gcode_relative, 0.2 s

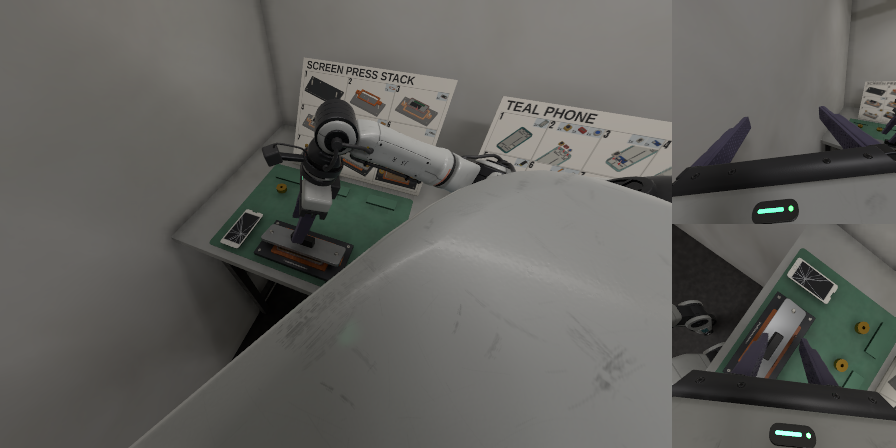R 425 -208 74, 24 24 -94, 79 -62 4, 58. L 361 385 426, 91 -41 -11, -41 -91 0, 128. Base. Head -42 52. Camera 125 -50 506, 45 -41 -79, -68 -74 0

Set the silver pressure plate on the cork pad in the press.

T1 G91 G1 X-0.8 Y2.3 Z0.2 A0.0 B0.0 C0.0 S57.7
